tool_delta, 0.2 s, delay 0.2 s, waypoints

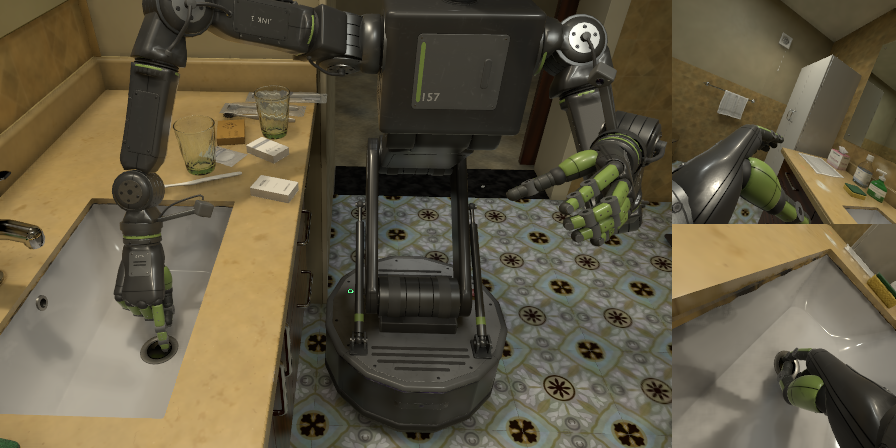R -296 664 621, -2 99 14, 7 14 -99, 0, tips 32 78 95, 29 110 121, 5 40 64, -10 37 59, -22 37 54. L 239 334 490, -90 31 -30, -16 41 90, 96, tips 15 12 123, 21 -106 124, 4 -106 125, -13 -107 122, -28 -104 102. Camera 1339, 0 60 80, 100 -1 0

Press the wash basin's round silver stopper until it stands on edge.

R501494520499500501500t500500500i500501500m500500500r500500500l500500501 L501501499500500500500
